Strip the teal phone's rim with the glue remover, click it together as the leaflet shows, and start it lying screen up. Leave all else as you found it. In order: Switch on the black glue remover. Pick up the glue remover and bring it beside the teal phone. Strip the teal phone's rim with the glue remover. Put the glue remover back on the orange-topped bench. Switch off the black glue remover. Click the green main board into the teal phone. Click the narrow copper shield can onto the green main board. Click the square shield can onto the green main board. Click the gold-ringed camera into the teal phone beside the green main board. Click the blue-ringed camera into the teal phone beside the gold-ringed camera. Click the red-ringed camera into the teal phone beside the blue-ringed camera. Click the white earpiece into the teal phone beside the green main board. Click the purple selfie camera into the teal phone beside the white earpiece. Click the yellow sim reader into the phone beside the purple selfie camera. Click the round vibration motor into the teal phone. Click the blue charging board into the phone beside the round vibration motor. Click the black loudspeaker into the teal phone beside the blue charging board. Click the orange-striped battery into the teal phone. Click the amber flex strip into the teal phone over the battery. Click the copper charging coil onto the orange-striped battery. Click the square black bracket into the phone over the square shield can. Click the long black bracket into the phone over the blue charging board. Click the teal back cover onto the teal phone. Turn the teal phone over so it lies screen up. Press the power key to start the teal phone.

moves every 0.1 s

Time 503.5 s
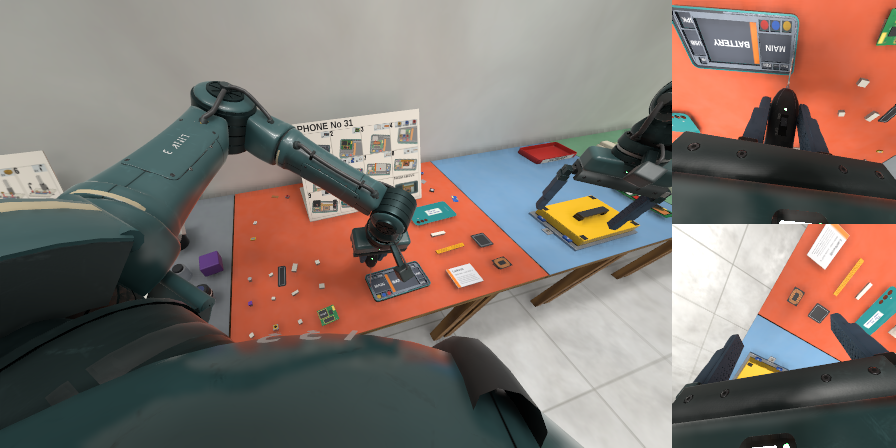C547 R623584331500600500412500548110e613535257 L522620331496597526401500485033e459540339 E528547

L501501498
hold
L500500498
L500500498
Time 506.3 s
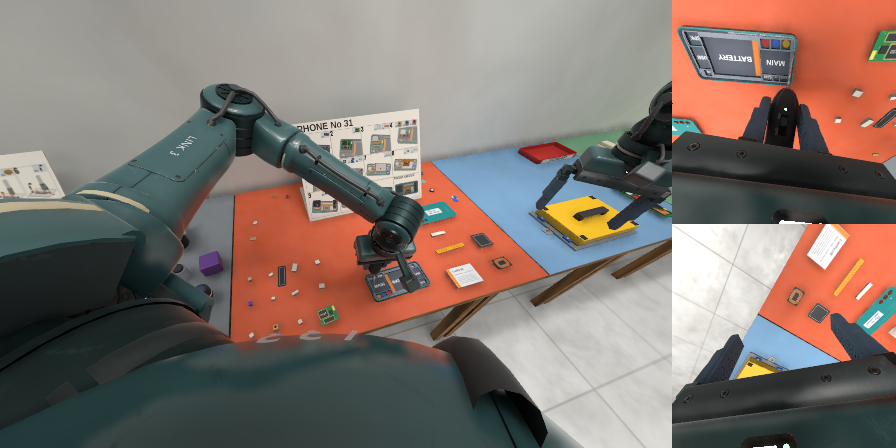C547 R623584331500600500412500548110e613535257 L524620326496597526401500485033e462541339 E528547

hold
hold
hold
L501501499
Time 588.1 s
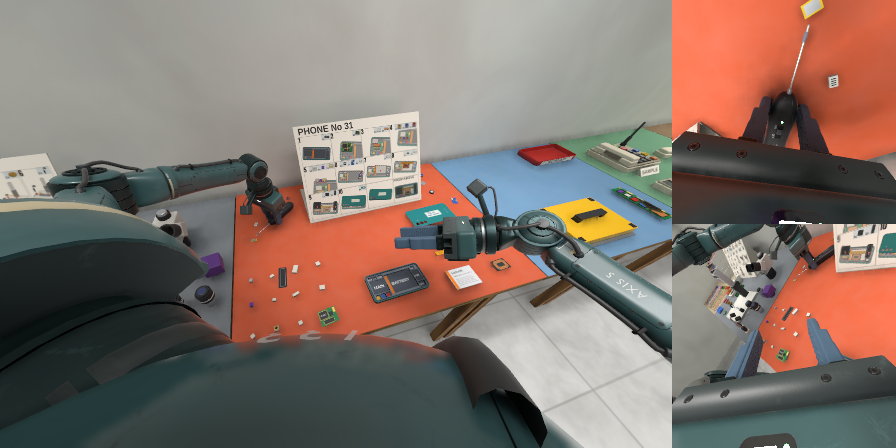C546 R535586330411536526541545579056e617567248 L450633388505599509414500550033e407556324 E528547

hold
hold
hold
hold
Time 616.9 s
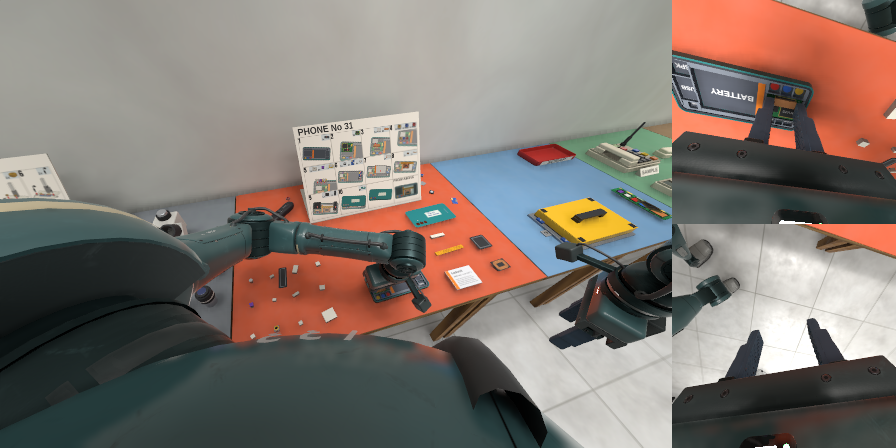C546 R607605291500600500573500569056e633539222 L531633327493598520405499469025e461582328 E528547

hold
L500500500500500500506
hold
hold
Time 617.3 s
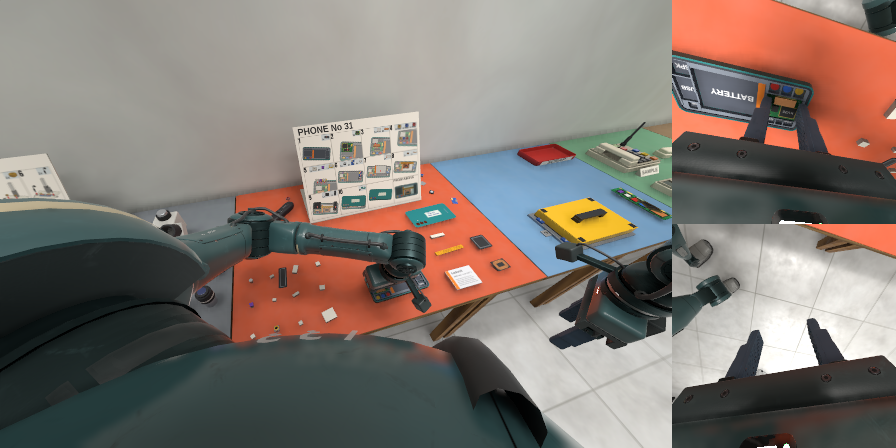C546 R607605291500600500573500569056e633539222 L531633327493598520405499469031e461582328 E528547

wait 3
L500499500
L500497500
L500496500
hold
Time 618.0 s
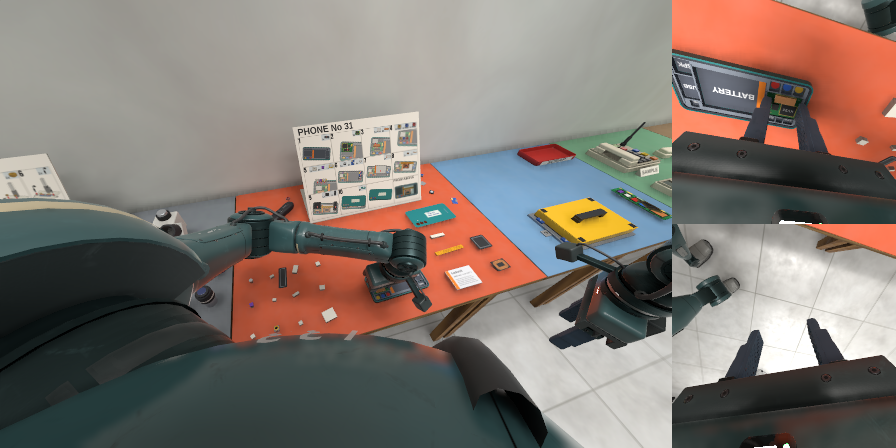C546 R607605291500600500573500569056e633539222 L531632327493598520405499469031e461582328 E528547

hold
hold
L500500500500500500469
hold
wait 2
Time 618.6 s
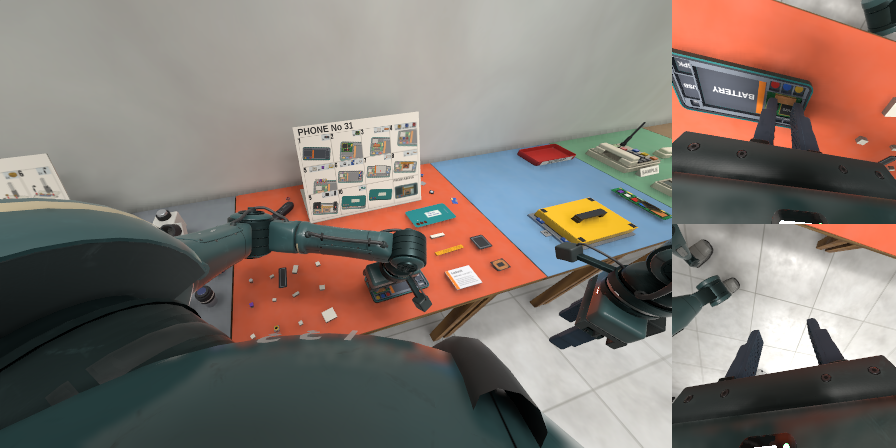C546 R607605291500600500573500569056e633539222 L531632327493598520405499469014e461582328 E528547

hold
hold
hold
hold
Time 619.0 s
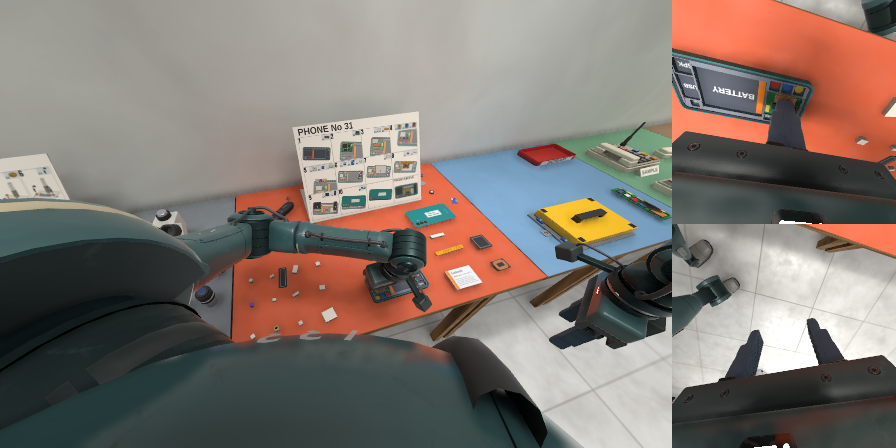C546 R607605291500600500573500569056e633539222 L531632327493598520405499469000e461582328 E528547

L500500500498500499500
L500501500495500498500
L500502499492500497500
L501503497489500497500
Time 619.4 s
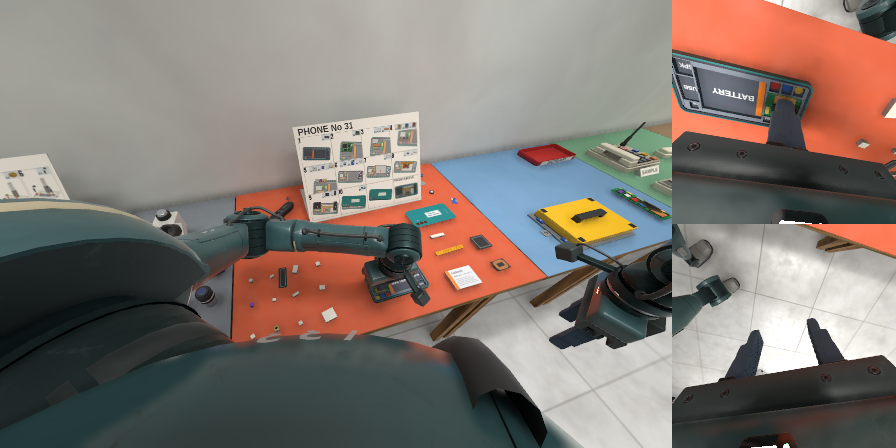C546 R607605291500600500573500569056e633539222 L531632327496599511405500469000e459582328 E528547

L501503497489500497500
L501502498490500497500
L500502499493500497500
L500502499497500499500
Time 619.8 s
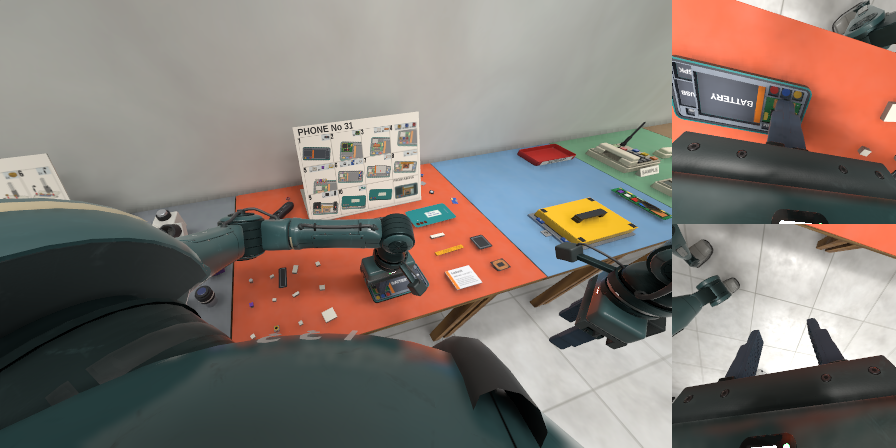C546 R607605291500600500573500569056e633539222 L531633326500600499405500469000e457583327 E528547

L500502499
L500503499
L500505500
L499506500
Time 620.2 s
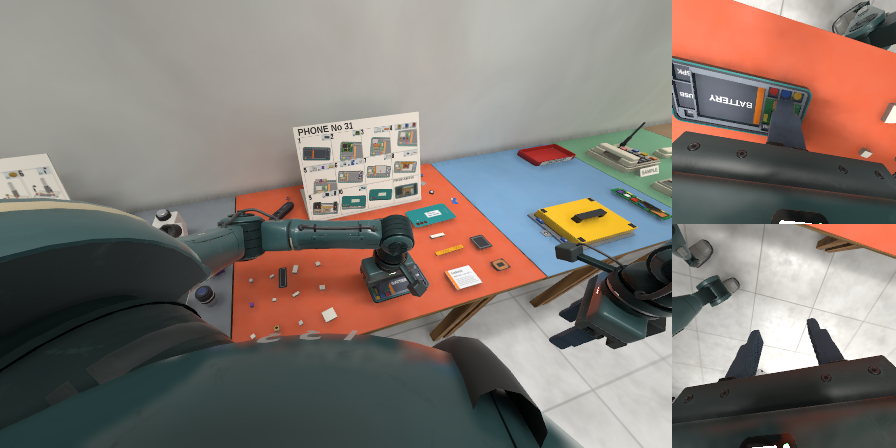C546 R607605291500600500573500569056e633539222 L531634326500600499405500469000e457583327 E528547

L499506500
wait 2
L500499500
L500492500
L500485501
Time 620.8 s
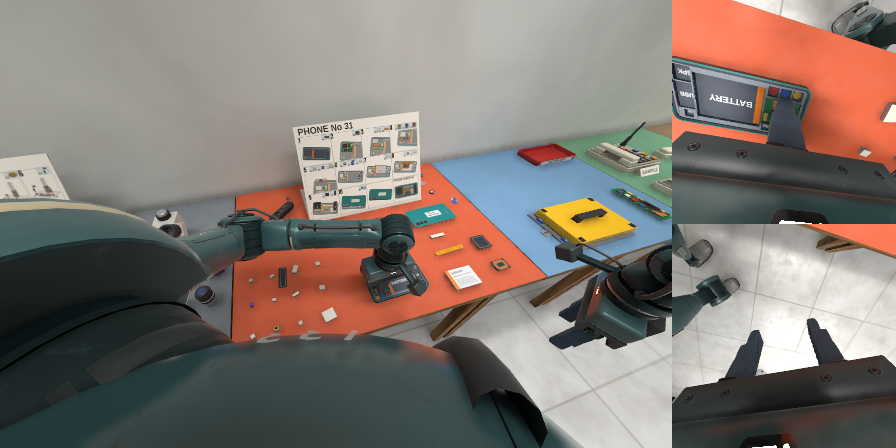C546 R607605291500600500573500569056e633539222 L531633326500600499405499469000e457583327 E528547

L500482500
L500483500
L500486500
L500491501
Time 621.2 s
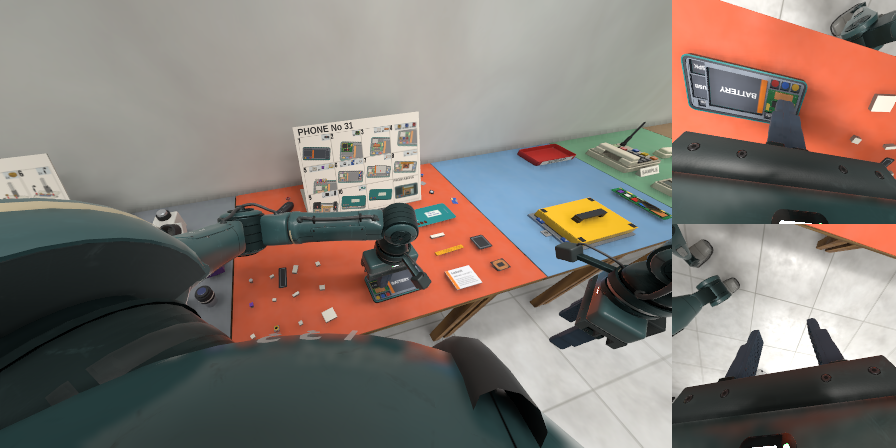C546 R607605291500600500573500569056e633539222 L531626326500600499405500469000e457581329 E528547

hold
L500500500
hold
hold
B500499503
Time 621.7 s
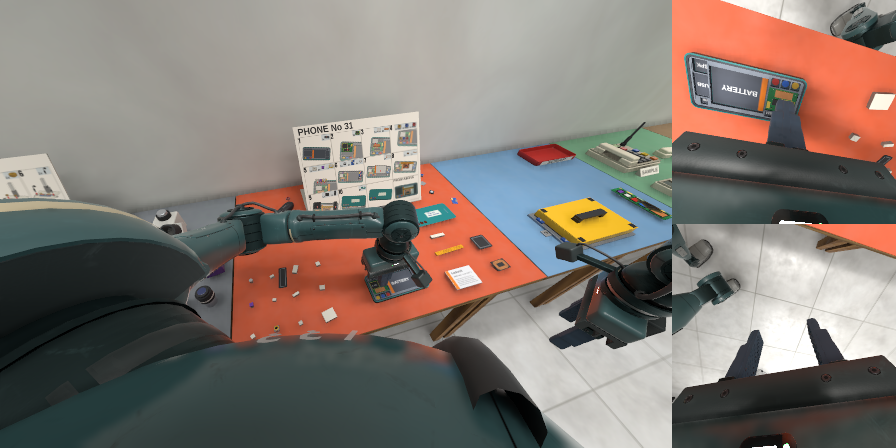C546 R607605291500600500573500569056e633539222 L531625326500600499405500469000e457581329 E528547

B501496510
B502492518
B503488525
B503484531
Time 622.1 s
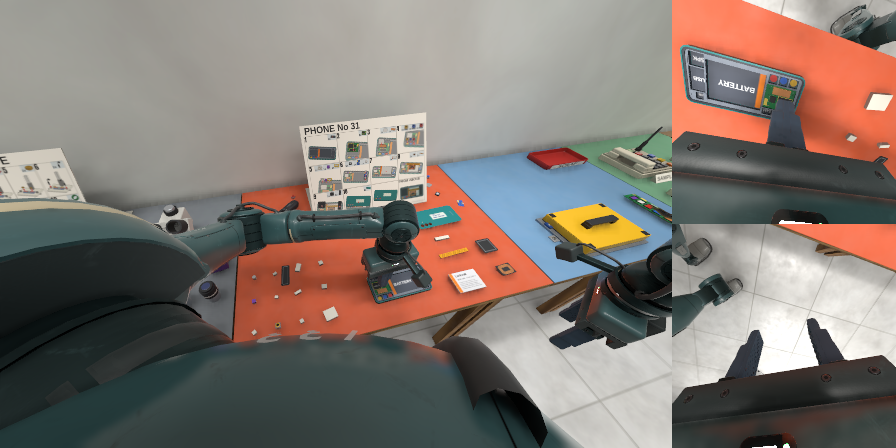C546 R607605292500600500572500569056e634539223 L531625326500600499405500468000e457581328 E528547

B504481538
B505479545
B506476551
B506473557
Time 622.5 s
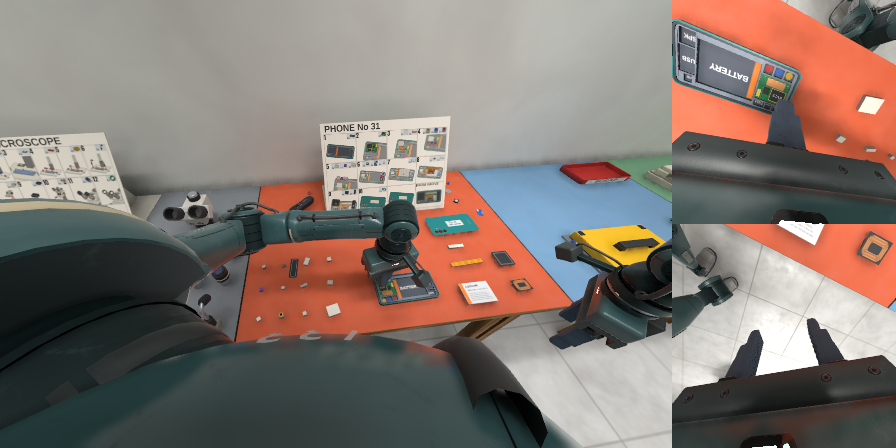C548 R607608287500600500571500570056e635542218 L531628320500600499406500467000e457584321 E528547

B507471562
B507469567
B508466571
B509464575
